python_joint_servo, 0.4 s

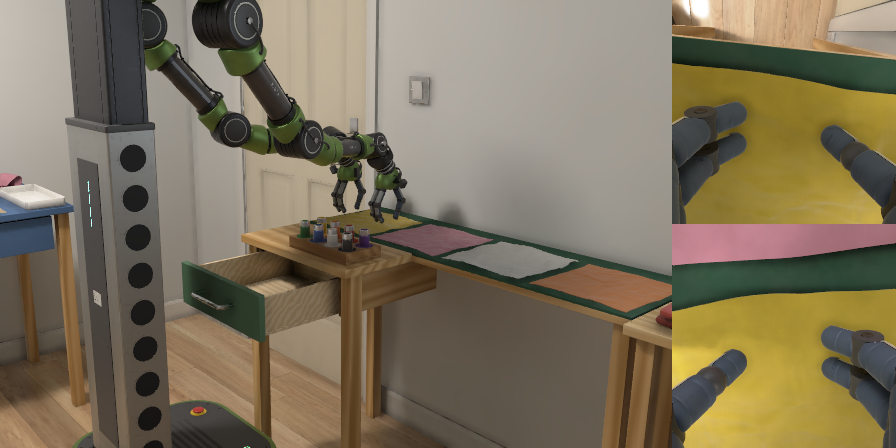R joints -14 35 53 -13 -50 -159, 719 -84 819, -1 0 -100, -100 4 1, 50, tips 0 -34 145, 12 33 147, -12 33 146. L joints -12 34 54 -11 -49 -163, 721 100 819, -1 0 -100, 100 2 -1, 49, tips 0 34 146, 12 -33 147, -12 -33 147. Torso joints 644. Base. Camera -805 -1674 1337, 62 75 -24, 77 -64 0
right.servo_j([-0.241, 0.607, 0.917, -0.232, -0.869, -2.772])
right.gripper.move(0.050)
right.move_thumb(0.000, -0.034, 0.145)
right.move_index(0.012, 0.033, 0.147)
right.move_middle(-0.012, 0.033, 0.146)
left.servo_j([-0.212, 0.595, 0.936, -0.193, -0.861, -2.839])
left.gripper.move(0.049)
left.move_thumb(0.000, 0.034, 0.146)
left.move_index(0.012, -0.033, 0.147)
left.move_middle(-0.012, -0.033, 0.147)
torso.move(0.644)
base.move(0.000, 0.000, 0.000)

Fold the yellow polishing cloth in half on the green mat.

right.servo_j([-0.243, 0.629, 0.841, -0.244, -0.819, -2.753])
left.servo_j([-0.207, 0.614, 0.867, -0.193, -0.813, -2.838])
left.gripper.move(0.050)
